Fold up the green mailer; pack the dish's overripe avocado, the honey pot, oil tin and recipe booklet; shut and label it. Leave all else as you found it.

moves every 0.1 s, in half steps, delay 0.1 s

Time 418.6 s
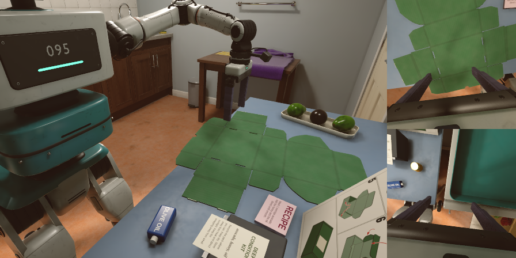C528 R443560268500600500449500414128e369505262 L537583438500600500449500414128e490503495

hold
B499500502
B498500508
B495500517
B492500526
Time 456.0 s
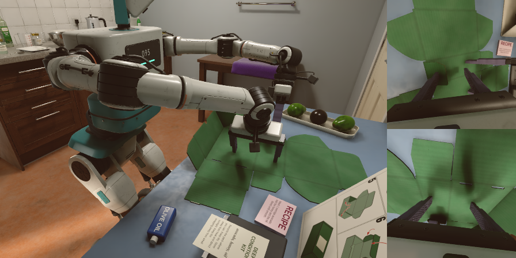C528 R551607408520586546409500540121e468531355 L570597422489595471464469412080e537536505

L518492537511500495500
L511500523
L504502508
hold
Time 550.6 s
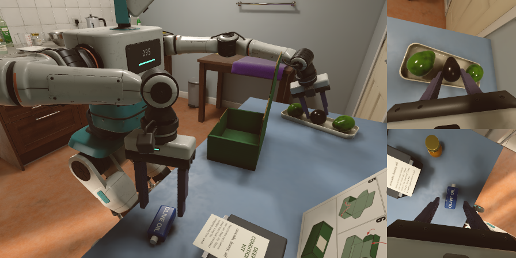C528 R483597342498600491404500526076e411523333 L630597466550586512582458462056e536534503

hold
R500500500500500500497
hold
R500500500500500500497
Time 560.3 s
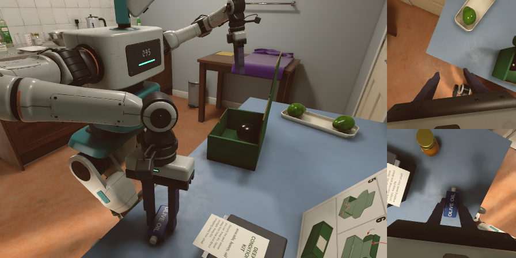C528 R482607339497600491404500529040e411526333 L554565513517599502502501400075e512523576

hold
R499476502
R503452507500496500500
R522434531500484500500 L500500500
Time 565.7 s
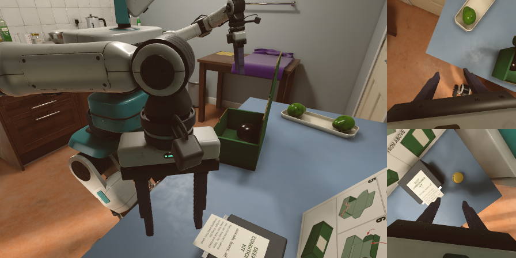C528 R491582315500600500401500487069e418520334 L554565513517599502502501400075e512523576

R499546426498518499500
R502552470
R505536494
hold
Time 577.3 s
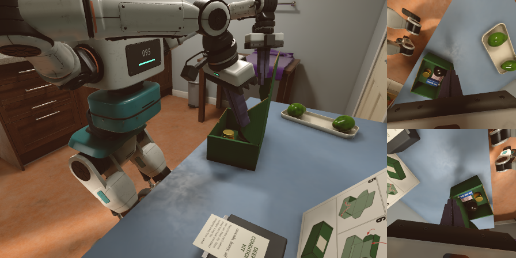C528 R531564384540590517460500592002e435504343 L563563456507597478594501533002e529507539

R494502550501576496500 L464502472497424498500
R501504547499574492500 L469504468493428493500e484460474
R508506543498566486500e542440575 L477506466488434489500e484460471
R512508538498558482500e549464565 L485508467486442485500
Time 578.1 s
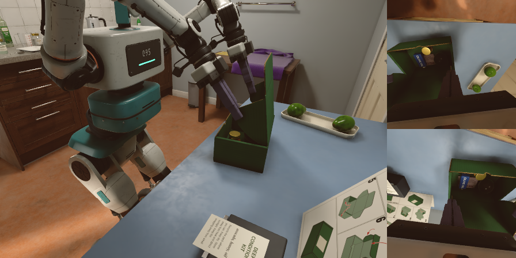C528 R533569398558576472545499589002e447481369 L553567446542589483535501594002e523493531

R518532496487504466500e549528511 L513530492483498466500
R520536492485500467500 L516534492485500467500
R523538489485498470500e563550511 L520538492486502468500
R524538488485496472500e564568499 L522538494488504469500
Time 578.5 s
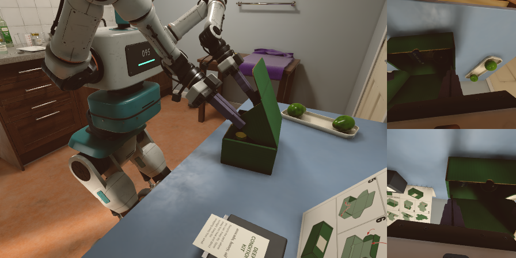C528 R536575398575555464546496589003e457486373 L556573444564572474534504594002e523493530

R521534488488496476500e554572487 L519534494491504474500
R517528490488494482500e539566484 L516528494494506481500
R510518493491496491500e519542487 L511518495498504489500
hold
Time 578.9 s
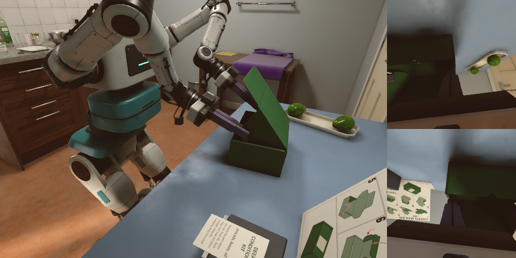C528 R540581396585537462542496590002e469500372 L559579443576557468537503593002e527498524

hold
L503504500500502503500
hold
hold
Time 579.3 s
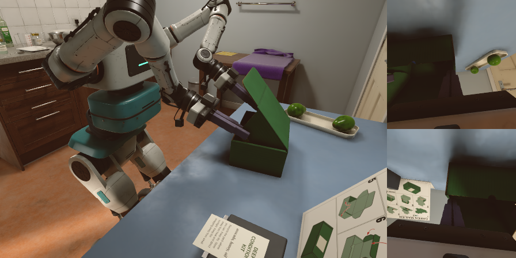C528 R540581396585537462542496590002e470502371 L560579443576556468537503593002e527499524

L504504498500502503516
hold
hold
hold
L499498502
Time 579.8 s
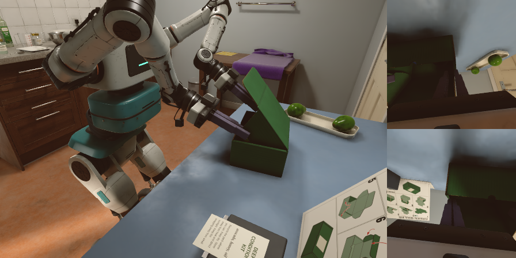C528 R540582396585537462542496591002e470502371 L560580443575557467538503593018e527499524

L481482513
L463466528504502501518e479468526
L465458559521514505500e462462574
L478458585539526508509e455478625
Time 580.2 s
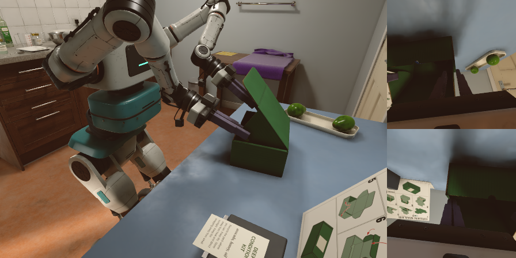C528 R540582396585537462542497591002e470502371 L556576446575558467539502592036e525496527

L486464561549544503500e466504613
L486472517553560491506e479506564
L487478481553568484500
L486484465550568482504
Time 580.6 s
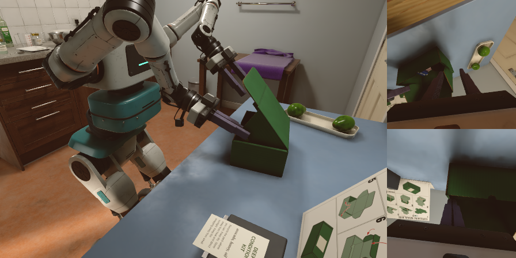C528 R540581396585537462542497591002e470502371 L551568457565569467564474572051e518494548

L485488460548570481500
L485492460548572478500e489476477
L485498460548572478500
L484504461547570479500
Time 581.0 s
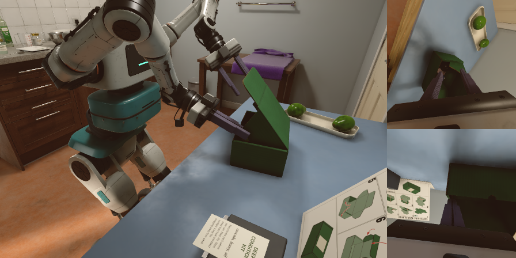C528 R540582395585537462542497591002e470502371 L548565449556573462582445516055e516489545

L484508461547570479500
L485510462547570479500
L484512464548570481500e502488452
L484514464548572481500e503490448
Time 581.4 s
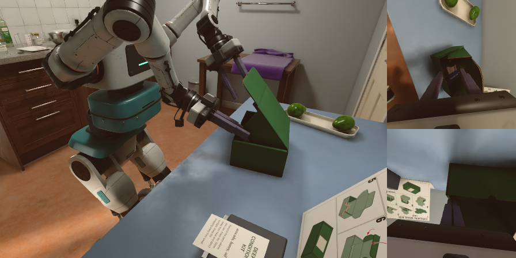C528 R540582395585537462542497591002e470502371 L544567441548579461565439455055e516486537

L484518464547572479500
L486524465547570479500
L487530466547570479500
L488532465547572479500
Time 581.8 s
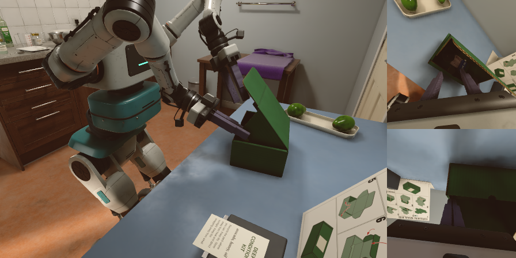C528 R540582395585537462542497591002e470502371 L541570433541585468520457412055e518486524

L487532466544570480500e503508431
L491530469541562480500
L510528475527540490500
L528528481510516500500
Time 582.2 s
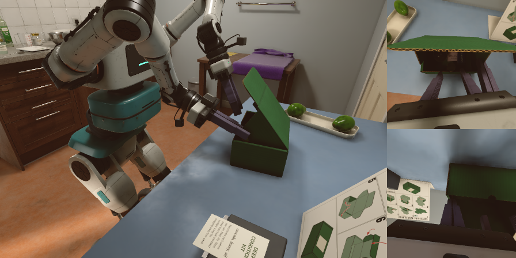C528 R540582395585537462542497591002e470502371 L538577426540589477469490406055e519488509

L534536487503502507500
L530548489503500510500
L524556490505500511500
L520556492503500510500
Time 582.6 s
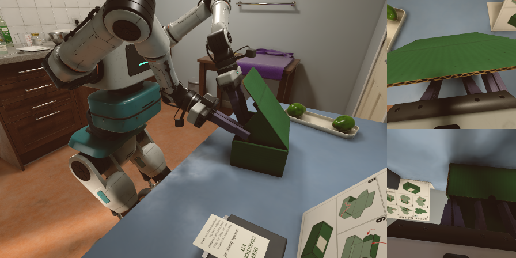C528 R540582395585537462542497591002e470502371 L544585422535592480462495408055e523495505

L511536495
hold
L500500500
hold
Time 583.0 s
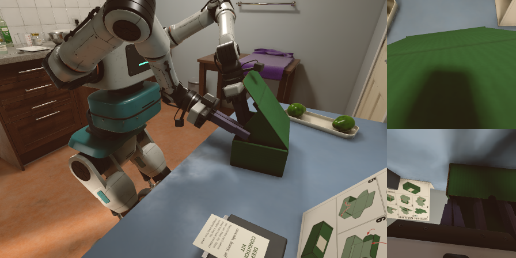C528 R540582395585537462542497591002e470502371 L547593421531593482462494407055e526500502

hold
hold
L501500498
hold
L501500498
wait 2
L506518502502502501497
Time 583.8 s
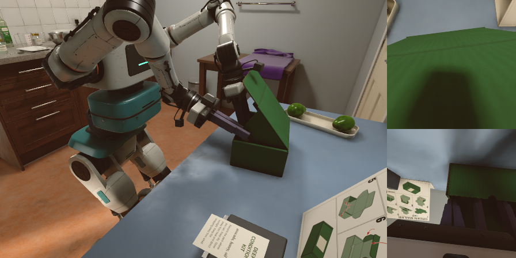C528 R540582395585537462542497591002e470502371 L547593421531593482462494407055e526500502

L510532503
L509532501500500500500e503510492
L506524499
hold
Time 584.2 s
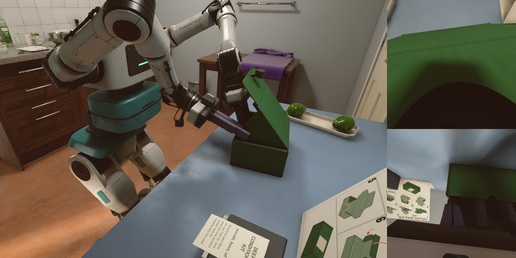C528 R540582395585537462542497591002e470502371 L549598421531593482462495408052e527503501

L500506500
hold
L500502500500500500497
hold
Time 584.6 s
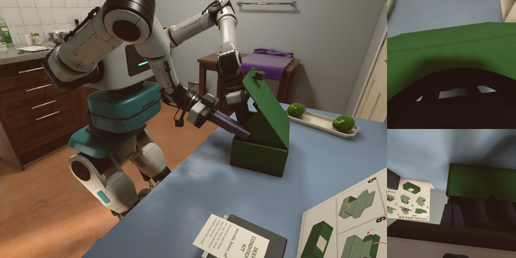C528 R540582395585537462542497591002e470502371 L549599421531593482462495408049e527503501

L500502500500500500497
hold
L500500500500500500497
hold
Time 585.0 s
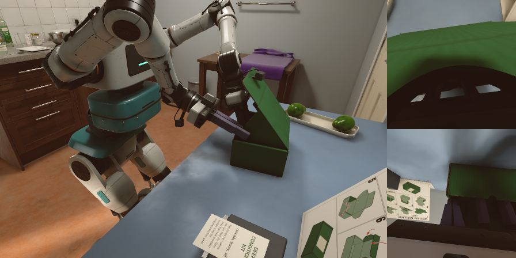C528 R540582395585537462542497591002e470502371 L549600421531593482462495408043e527503501

L500500500500500500497
hold
L502500501500500500497
hold
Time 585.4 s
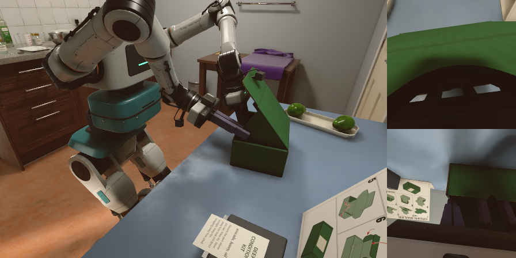C528 R540582395585537462542497591002e470502371 L548600421531593482461495408038e527503501

L500500500498500499497
hold
L504500498
L508500496498498499500
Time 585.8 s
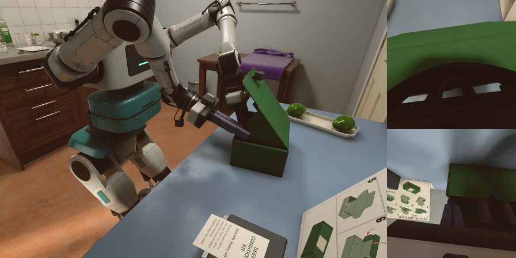C528 R540582395585537462542497591002e470502371 L549600421531593481461495408038e527503501

L511500495498498496500
L510500497499500494500
L507500497
L504500498
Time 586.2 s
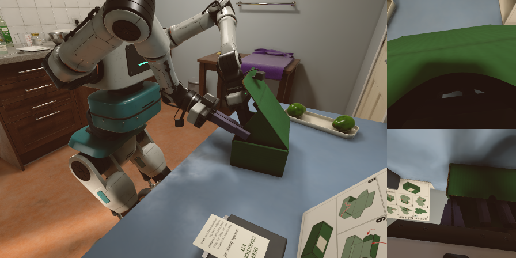C528 R540582395585537462542497591002e470502371 L550599420534592481462495408038e527503500

L503500500500500500512
hold
hold
hold
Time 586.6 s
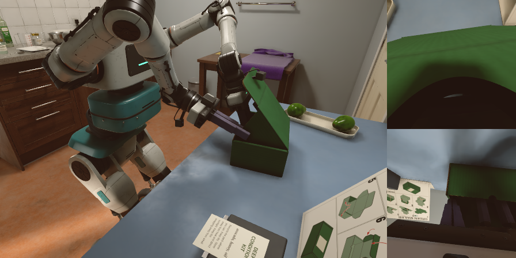C528 R540582395585537462542497591002e470502371 L551599420534592481462495408048e527503500

hold
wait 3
R501504498502500501490 L490476503
L480450508498498499500
L473432510496498495500
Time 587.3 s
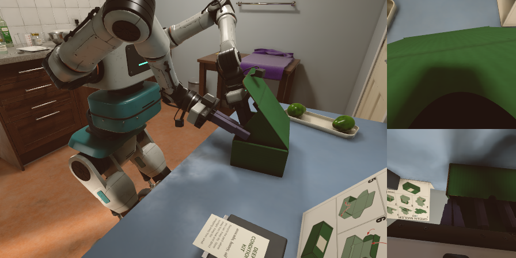C528 R540582395585537462542496591002e470502371 L549596421534592481462495408050e527502501

L468426514497498490500
L453424525497496493500e463440530
L438422539497492498504
L449416557497476505500
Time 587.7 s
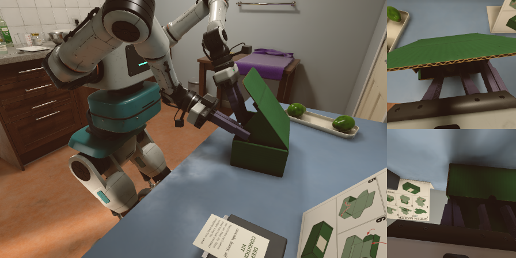C528 R540582395585537463542496591002e470502371 L540579425539589479464494407050e521491507

L465410569495462511508
L475408573494454515500
L481406568490450517509e466470564
L500402542484442518500e467472543
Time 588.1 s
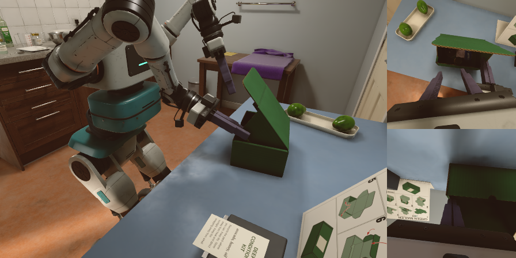C528 R540582395585537463542496591002e469502371 L532560440538591485492487401060e514482521

L518402513482434519500e473480513
L538420488482430522500e487488481
L551440473484430523500e498496454
L559464469489432526500e511506437
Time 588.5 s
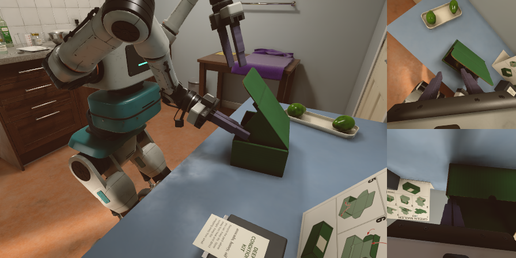C528 R540582395585537463542496591002e469502371 L537541441530595489542476412060e508477525

L563482471492432529500e518520424
L565496471496432529500e520530414
L562506468499434526500
L540536465504454525500
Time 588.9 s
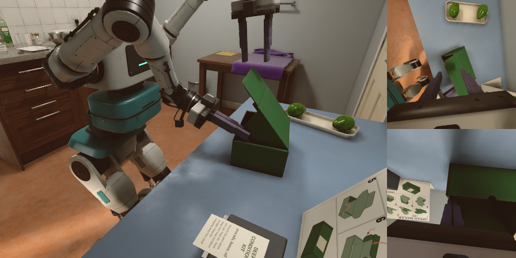C528 R540582395585537463542496591002e470502371 L550537435512599496584488446060e511481508

L517566466505476523500
L506572477505490513500
R500502503500500503500 L508566489
L509570491
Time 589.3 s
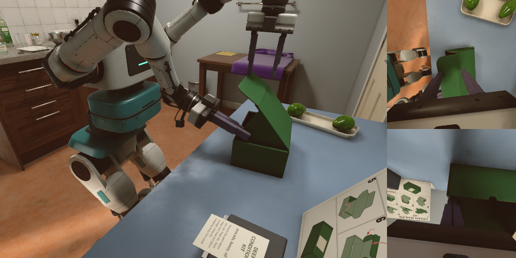C528 R540582395585537461543497590002e470502371 L553549430497600502592503462060e517492493

L506564499
L506558499
L508552499
L510538497496502492500
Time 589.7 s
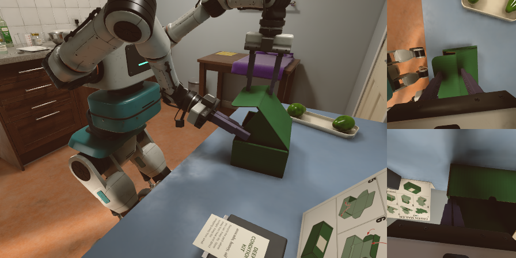C528 R540582395584537461543497590002e470502371 L554561429498600501592502462061e520495495

L511534498495502489500e500492517
L510528500494500488500e497486518
L507524500494500488500
hold
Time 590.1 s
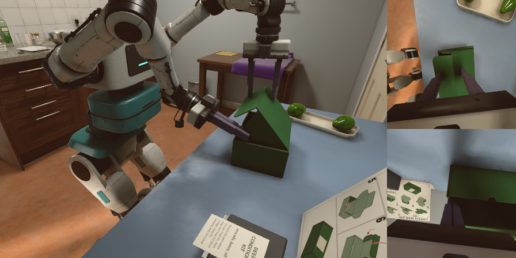C528 R540582395584537461543497590002e470503372 L556565428507600497592493462061e520493498

hold
hold
R502498501502498501516
hold
hold
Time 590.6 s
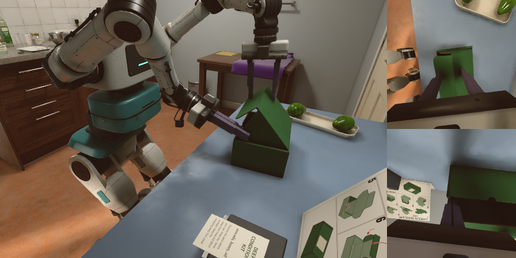C528 R540582395584537461543497590002e470502371 L556565428509600496592490462061e520492500

hold
hold
hold
R494502501
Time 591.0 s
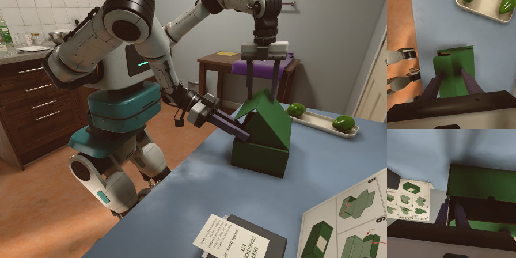C528 R540582395585537462542497591018e470502371 L556566429508600496592491462061e520492499

R466498513501500506500
R436494521503498512500e482476497
R439494496508496523500e445460468 L504506501500500497497
R460496464511494530500e407470424 L504504501500500497496
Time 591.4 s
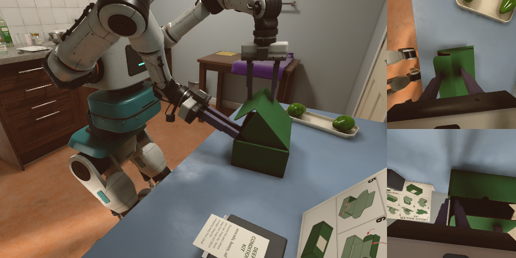C528 R531581398583543464541498591018e468500371 L555566429508600496592491462061e520493499

R483498448509488531500e388502395 L504504501500500500509
R506502447507480527500e390530396
R539504456506472519500e413548415
R562502468503466510500e443554439
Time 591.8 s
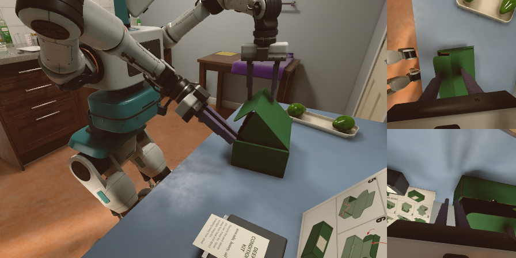C528 R529580387575562476531500595018e446499352 L555567429508600496592492462060e520493499

R564504487499462504500e467554457
R552510503499462502500e484550471
R532524513500476500500e502550480 L503502500500502497500
R514532515e514548488 L504502501499502494500
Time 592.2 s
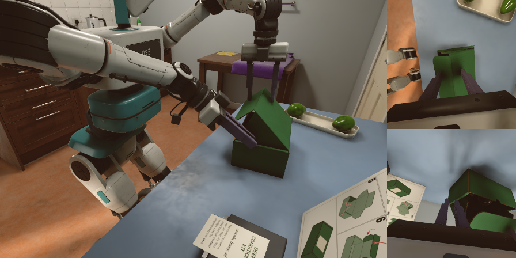C528 R542582385576565496505500600018e438510342 L555567429507600497592492462060e520493499

R504524508e512532494 L507506500494500484500
L511512498488500472500e490474537
L512512497486500465500e491474543
L512512497485502462500e486474537
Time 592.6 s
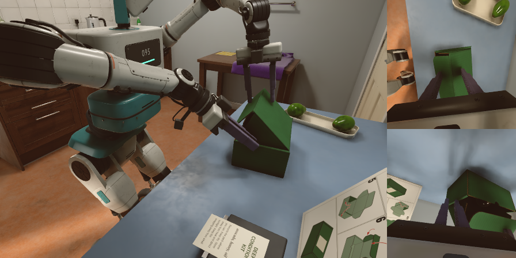C528 R543584387577563498504499600018e439516340 L556568429521597491590477463060e519490503

L511510498485502462500e483474527
L510510497487502466500e486482519
L507506497491502479500
L505502496496500492500
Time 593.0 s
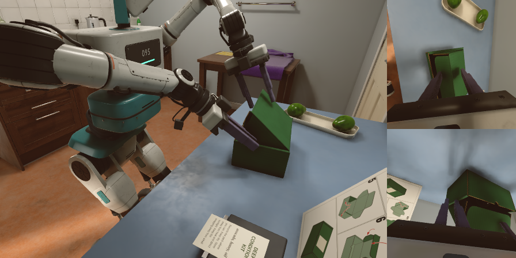C528 R543584387578563498504499600018e439517340 L557570428544588482581453466060e516485509

L506500499
hold
L506502499500502497500
L510508500496504492500e509506509
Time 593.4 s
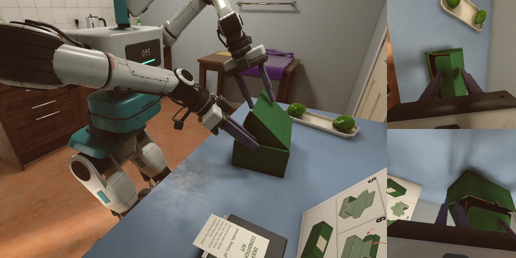C528 R543584387577563498504499600018e439517340 L558570428545587482581451467060e515484509

L514514501493506485500e514512515
L508520503492504480500e511510513
L498522503492502477500e510510507
L493524503490500476500e513514502
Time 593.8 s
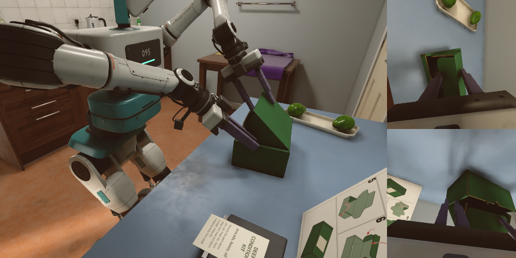C528 R543584387577563498504499600018e439517340 L559573429554581477574441467060e517486512

L492526501491500479500e517520497
L492522501495502489500
L490518503502502504500
L490512503509502519500
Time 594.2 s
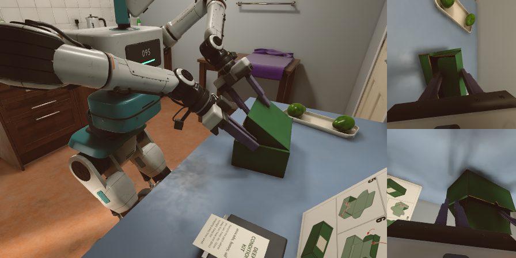C528 R543584387577563498504499600018e439517340 L557577429563573473566431470060e520489512

L490508503513500529500
L490508503516500536500
L489508505516502539500
L489510505516502539500
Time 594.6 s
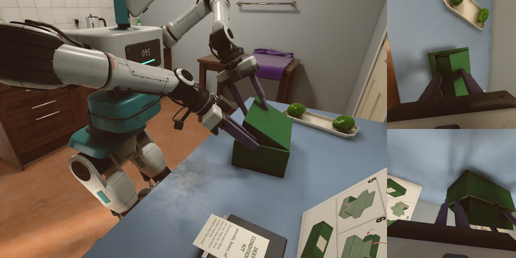C528 R543584387577563498504499600018e439517340 L554579430546586480579450465060e522491513

L489510505516500539500
L488512503516500536500
R499512502 L488512503514502535500
R501500496 L490514503514502532500
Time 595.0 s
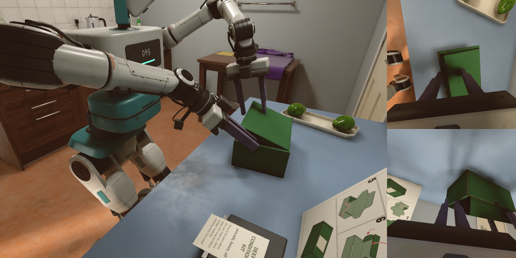C528 R543584387577563498504499600018e439517340 L552580431522597491589477461060e526497510

R500484490498504503500 L492516501512502528500
R492468477 L493518503510502524500
R482460467500502500500 L494516501508500520500
R470464459e442488488 L496516499507500515500
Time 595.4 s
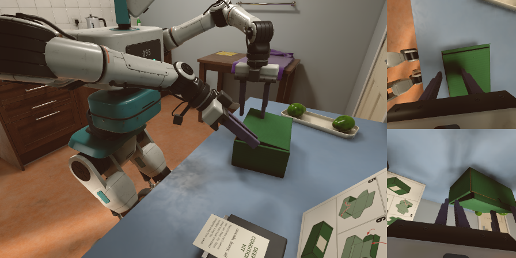C528 R542579383577564496505500600018e437515340 L551583432502600499591498460060e529505505

R468468459 L496516499505502511500
R473474469 L497516500
R482484477 L498514499
R491492489
